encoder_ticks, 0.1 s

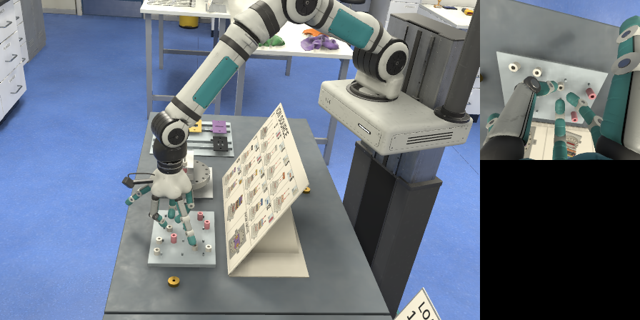R joints -8 56 83 0 41 158, 665 84 51, -1 0 -100, -87 -49 0, 23, tips 0 -20 146, 112 -36 130, 12 15 147, -11 16 146, -113 -37 129. Torso joints 803. Base. Camera 911 1026 793, -35 -79 -50, -93 37 8
1959,2688,2989,2050,2517,3848,23,0,-20,146,112,-36,130,12,15,147,-11,16,146,-113,-37,129,803,0,0,2048

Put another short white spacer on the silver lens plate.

1960,2710,2982,2049,2502,3848,24,0,-19,147,112,-36,129,12,15,147,-12,16,147,-113,-36,129,803,0,0,2048
